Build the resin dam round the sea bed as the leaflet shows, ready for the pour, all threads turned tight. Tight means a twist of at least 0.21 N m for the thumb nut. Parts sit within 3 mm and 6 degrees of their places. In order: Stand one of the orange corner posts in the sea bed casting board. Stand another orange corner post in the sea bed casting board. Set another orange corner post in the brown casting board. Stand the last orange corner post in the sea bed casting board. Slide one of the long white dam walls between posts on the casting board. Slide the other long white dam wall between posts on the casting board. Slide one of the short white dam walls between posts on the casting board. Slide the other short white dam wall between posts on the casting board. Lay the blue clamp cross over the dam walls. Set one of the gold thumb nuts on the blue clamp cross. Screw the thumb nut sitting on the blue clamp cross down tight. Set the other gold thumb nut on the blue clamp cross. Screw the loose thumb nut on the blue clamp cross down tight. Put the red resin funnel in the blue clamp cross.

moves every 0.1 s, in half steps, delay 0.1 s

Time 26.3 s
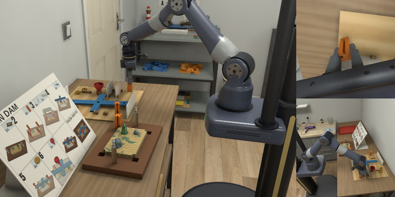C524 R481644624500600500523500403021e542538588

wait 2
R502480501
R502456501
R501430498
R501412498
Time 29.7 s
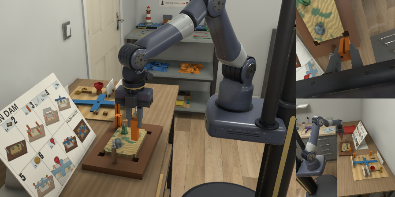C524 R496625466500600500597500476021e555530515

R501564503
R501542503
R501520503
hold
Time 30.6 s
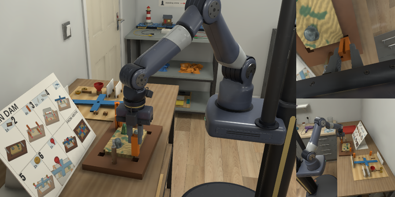C524 R496635466500600500597500476021e552533513

R501506498
R501508498
R500508500
R502510501
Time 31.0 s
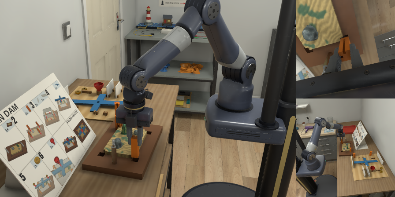C524 R495637465500600500597500476021e551534512

R502510501
R502508501
R501508503
R502508504
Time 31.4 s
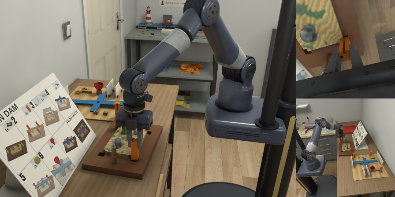C524 R495640465500600500597500476021e550535511

R502508501
R502508501
R502508501
R502510501
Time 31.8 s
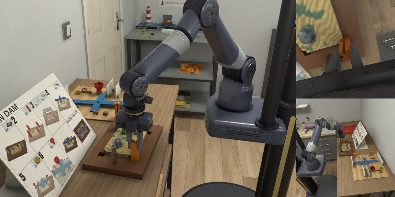C524 R495642465499600500597501476021e550536511

R502508501
R502508501
R502508501500500500511
hold
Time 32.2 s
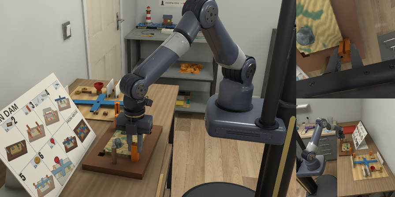C524 R495644465500600500597500476024e549537510

R502500501
hold
hold
hold
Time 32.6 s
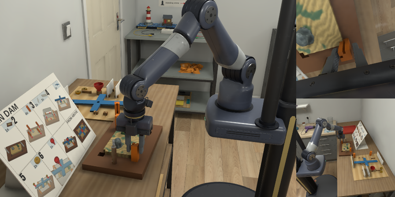C524 R495644465500600500597500476032e549537510

hold
hold
R502498504
hold
R501498503
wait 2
R502488501
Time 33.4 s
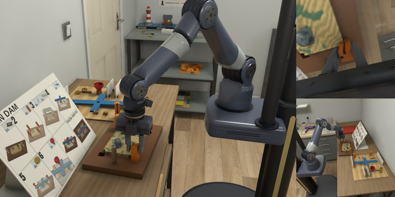C524 R495644465500600500597500476032e549537510

R502478501
R502474501
R502480504
R501488503
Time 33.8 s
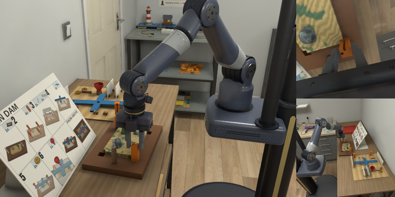C524 R496640466500600500597500476032e551535511

hold
R502498501
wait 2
R502488501e500490500
R502472501e500472500
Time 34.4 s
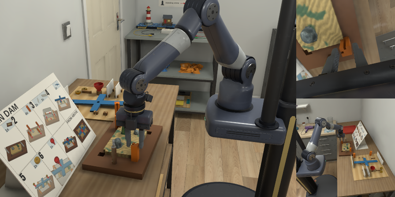C524 R496639466500600500597500476032e551534512

R502456501e500458500
R502450501e502454501
R502450501e502456501
R502458501e500460500
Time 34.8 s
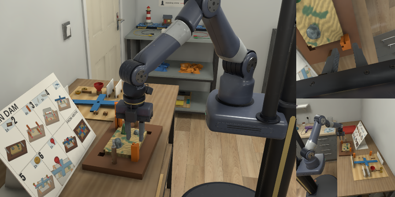C524 R495630465499600500597501476032e551524512

R501472503e497468498
hold
hold
hold
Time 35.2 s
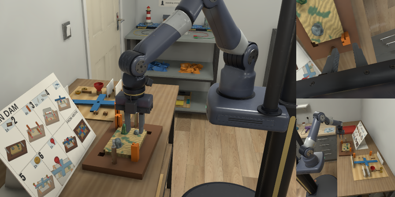C524 R495625466500600500597500476032e550520511

hold
hold
R490488515499504502500
R472480535498508503500
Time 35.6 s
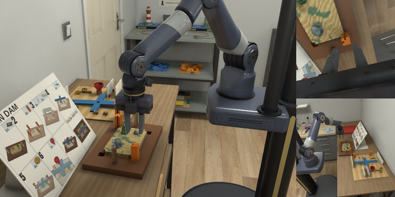C524 R495624467499600500597501475032e551520512

R448484564497516505500
R427494589497524505503
R417500601497528505500
R414500606496528507500
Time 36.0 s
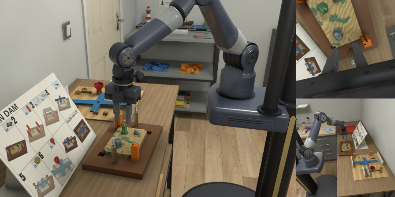C524 R480623484496600498592503460035e545519521

R414498606496528507500
R413498608494530506500
R412498605494530506500
R411498607494528506500
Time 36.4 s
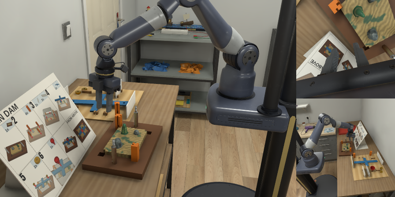C524 R460623506491599495581504441035e536523532

R411498607493528507503
R414498606493528507500
R414498606494528506500
R414498606494528506500
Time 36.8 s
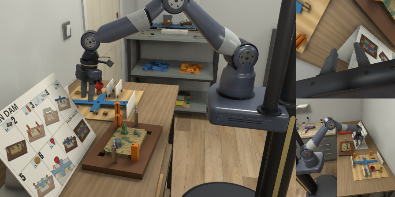C524 R440623529486599492566503425038e527532544

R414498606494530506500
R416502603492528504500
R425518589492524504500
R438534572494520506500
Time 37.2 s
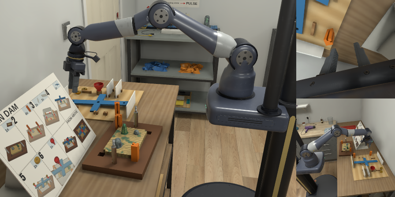C524 R422624550482598490549500413038e516550555

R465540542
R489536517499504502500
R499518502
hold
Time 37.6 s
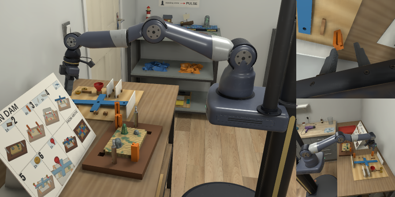C524 R417632556480597489545499411038e513561558

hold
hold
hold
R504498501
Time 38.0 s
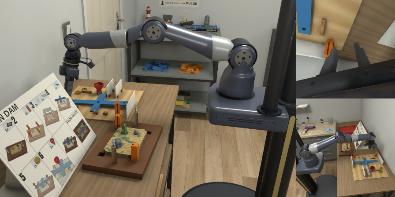C524 R417632556480597489545499411038e513561558

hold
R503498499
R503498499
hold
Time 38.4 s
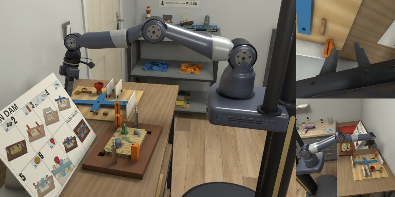C524 R417632556480597489545499411038e513561558

hold
R502484504502502501500
R498472511503504502500
R484474535509514504500
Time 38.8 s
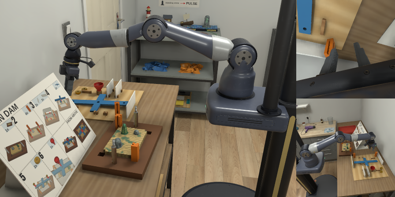C524 R417629556479597491544501410038e513559558

R472490558516524505500
R476500544511518505500
hold
hold
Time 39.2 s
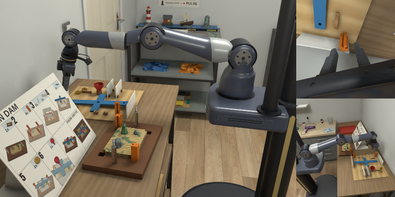C524 R412628564476597500533508406038e511568559

R503498499502500501500
hold
hold
R503488502495498504500
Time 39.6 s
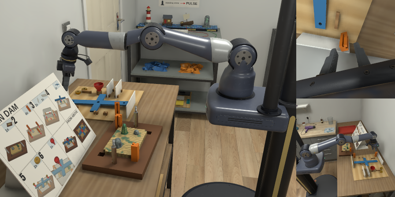C524 R412628564475597501533509406038e511567559

R499480502491498511500
R475486505481498526500
R452502507471498536500
R463518509480500527500
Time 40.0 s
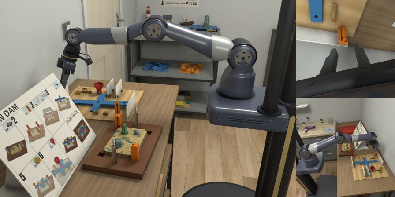C524 R407626565460591488533502406038e513560563

R487526506492500512500
R498518499
R502506501
hold
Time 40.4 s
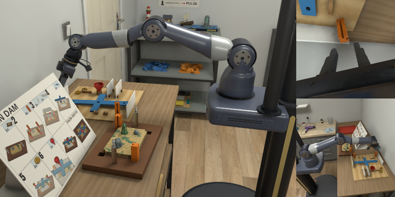C524 R405630565456588484533500406038e513561564

hold
R503512499500500500496
R502528501500498500493
R502542501
R502542501
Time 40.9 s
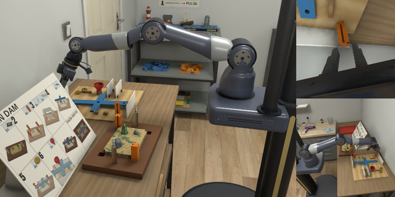C524 R404636565456588484534500406031e512565565

R503538499
R503528499
R502514501
hold
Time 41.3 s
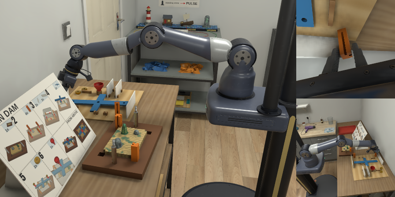C524 R404643565456588484534500406031e512568565

hold
R502498501499500502469
hold
hold
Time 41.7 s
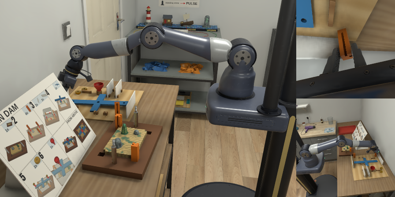C524 R404643565455588484534500406022e512568565

R503496499
hold
hold
hold
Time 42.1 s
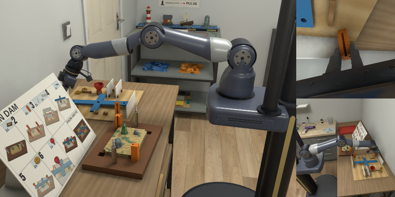C524 R404642565455588484534500406021e512568565

R503478502
R504456501
R504426501
R506410499
R504398501
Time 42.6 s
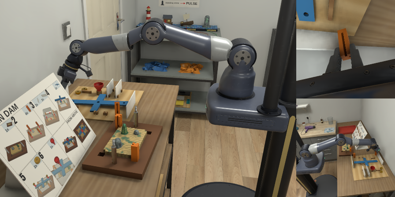C524 R405631565455588484534500406021e514560564

R507400497
R517404482499496497500
R531412460501488496500
R553444427501478491500
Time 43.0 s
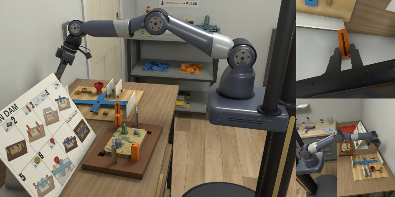C524 R407610563457588483536500407021e517549562

R570476397498470489500
R577496383498466489500
R579498384498466492500
R580498382499464494500
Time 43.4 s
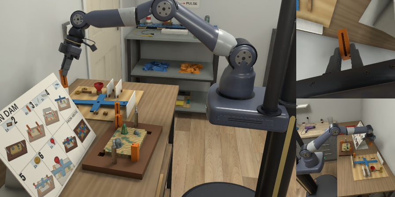C524 R421606540468591474556496417021e525534553

R579498384497464498500
R579500380497464501500
R576498385497464501500
R577498386496464502500
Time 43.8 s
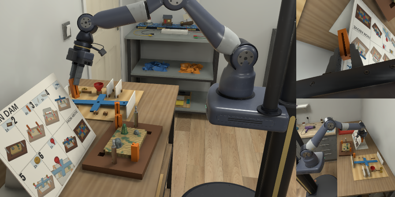C524 R438606515476591466576495435021e533524544

R577498386497462505500
R579496384497462505500
R575498386497464505500
R570512393496466507500
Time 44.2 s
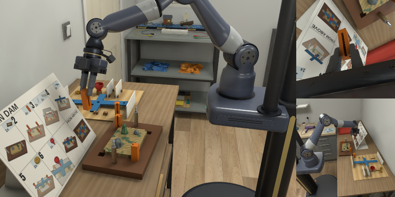C524 R455606490484590458591497458021e540519534

R563532407496470507500
R539558444497480505500
R516578479
R504588498499498502500
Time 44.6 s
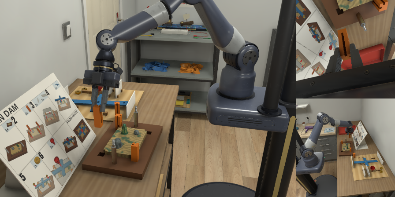C524 R465615473489588454597500476021e539522528

R502586501
R502566504
R502542504
R501518503
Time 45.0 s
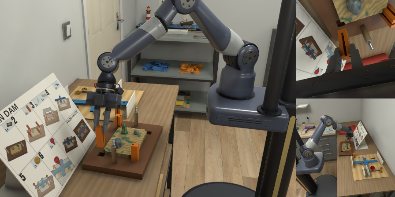C524 R465632473489588454597500476021e534528526

R502506501
hold
hold
hold
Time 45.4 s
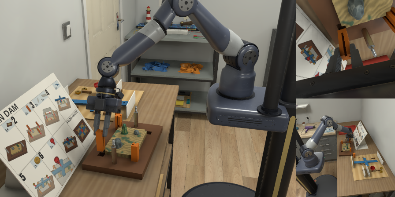C524 R465634473489588454597500476021e534529525

hold
hold
R502496504
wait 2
R502498501
hold
R502500501
R502504501
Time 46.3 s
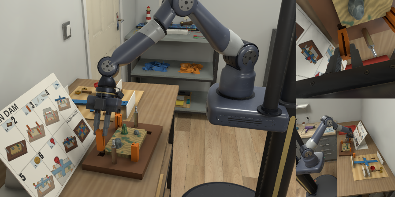C524 R465634473489588454597500476021e534529526

R501508503
R501508503
R502508501
R502508501
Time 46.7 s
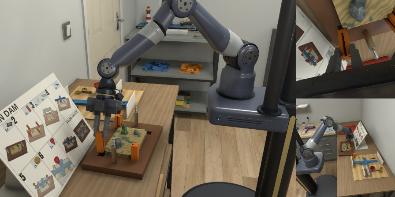C524 R465636473489588454597500476021e533530525

R503508502
R503508502
R502508501
R502508501
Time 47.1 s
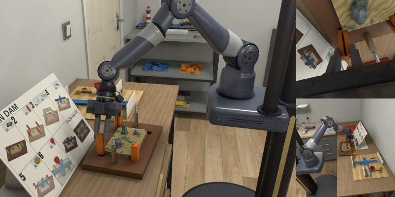C524 R465638473489588454597500476021e532531525

R502508501
R502508501
R502508501
R502508501
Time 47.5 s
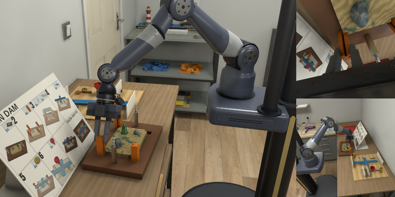C524 R465640473489588454597500477021e531533525

R502508501
R502510501
R502506501502500501511
R502502501
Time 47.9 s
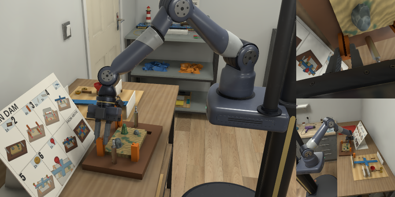C524 R465642473489588454597500476026e530534524

R503498502500500500500
hold
hold
R502498501
hold
